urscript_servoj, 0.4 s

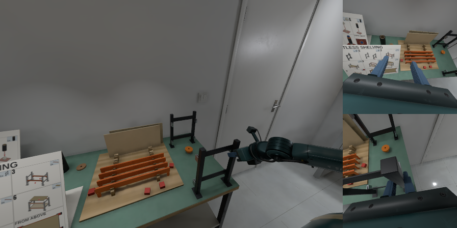R joints 55 102 -71 123 -120 33 39, 437 -445 188, 71 1 -70, 1 -100 0, 20. L joints -50 93 96 127 -86 81 31, 404 329 453, 75 -15 -64, -20 -98 0, 60. Torso joints 473. Base. Head -18 23. Camera 118 -29 578, 88 -29 -38, -31 -95 0
servoj([0.9665, 1.7860, -1.2406, 2.1426, -2.0936, 0.5822, 0.6833]) # right
rq_move(209) # right
servoj([-0.8767, 1.6257, 1.6679, 2.2088, -1.5012, 1.4196, 0.5469]) # left
rq_move(115) # left
set_torso([0.473])
set_base([0.000, 0.000, 0.0000])
set_head([-0.3170, 0.3941])

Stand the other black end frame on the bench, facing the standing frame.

servoj([0.9654, 1.7851, -1.2398, 2.1416, -2.0938, 0.5822, 0.6834]) # right
rq_move(163) # right
set_base([0.000, 0.000, 0.0004])
